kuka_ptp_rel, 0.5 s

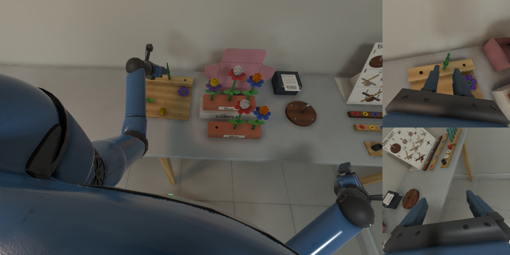R joints 30 -15 128 0 -58 -158, 454 -432 962, 71 -41 -57, -65 -70 -30, 94. L joints 27 25 80 25 -64 147, 689 437 938, 73 -4 -68, -6 -100 0, 34. Torso joints 695. Base. Camera 91 26 1604, 45 19 -87, 39 -92 0

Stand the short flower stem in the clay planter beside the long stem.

R: PTP_REL {A1 -0.02, A2 0.04, A3 -0.05, A4 -0.02, A5 0.00, A6 0.02}
L: PTP_REL {A1 -0.65, A2 1.56, A3 -4.45, A4 0.15, A5 2.85, A6 -0.69}
L: GRIP(27.9)
